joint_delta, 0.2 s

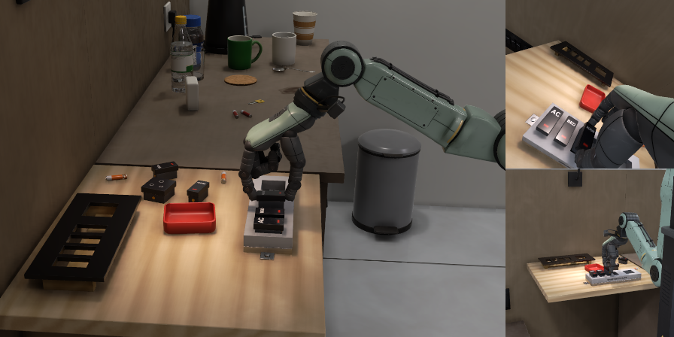R joints -4 -1 119 5 -83 1, 538 71 72, -5 8 -100, 99 9 -4, 28, tips 19 24 149, 20 88 150, 8 53 76, -13 51 67. Torso joints 630. Base. Camera 393 1212 625, 14 -90 -40, -99 -16 2

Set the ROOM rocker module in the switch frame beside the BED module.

R516505488528494497485t502526494i503474494m500500500r500500500 B500500500
